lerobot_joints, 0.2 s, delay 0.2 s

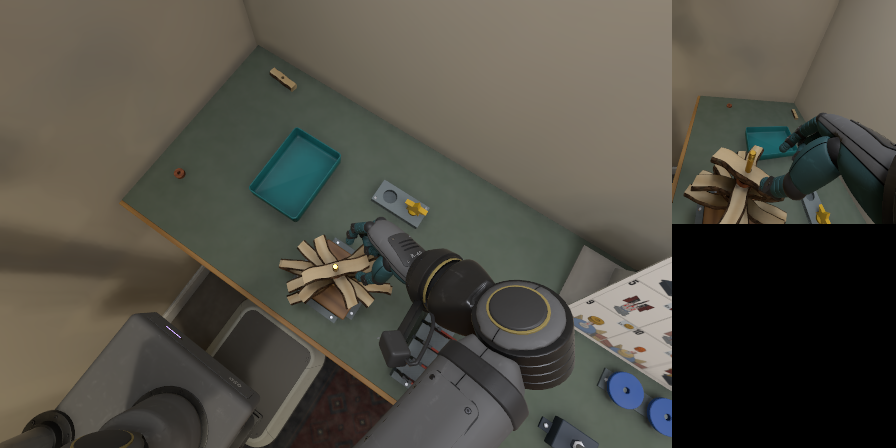R joints 61 43 53 66 11 89 -58, 473 -92 316, -32 27 -91, 64 77 0, 24, tips 13 14 105, 13 65 105, 5 37 62. Torso joints 573. Base. Camera 416 -97 729, 19 13 -97, 57 -82 0
{"j1.pos": 61.1, "j2.pos": 42.8, "j3.pos": 53.0, "j4.pos": 66.4, "j5.pos": 11.4, "j6.pos": 89.0, "j7.pos": -57.7, "grip.pos": 30, "thumb_x.pos": 12.5, "thumb_y.pos": 14.2, "thumb_z.pos": 104.7, "index_x.pos": 12.7, "index_y.pos": 64.7, "index_z.pos": 105.4, "middle_x.pos": 5.5, "middle_y.pos": 36.7, "middle_z.pos": 62.0, "t1.pos": 572.6, "forward.pos": 0.0, "left.pos": 0.0, "turn_left.pos": 0.0}

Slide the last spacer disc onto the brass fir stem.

{"j1.pos": 59.6, "j2.pos": 35.2, "j3.pos": 55.3, "j4.pos": 82.7, "j5.pos": 16.7, "j6.pos": 71.6, "j7.pos": -51.7, "grip.pos": 30, "thumb_x.pos": 12.4, "thumb_y.pos": 14.4, "thumb_z.pos": 104.7, "index_x.pos": 12.7, "index_y.pos": 64.8, "index_z.pos": 105.4, "middle_x.pos": 5.5, "middle_y.pos": 36.7, "middle_z.pos": 62.1, "t1.pos": 572.6, "forward.pos": -0.1, "left.pos": -0.2, "turn_left.pos": 0.0}
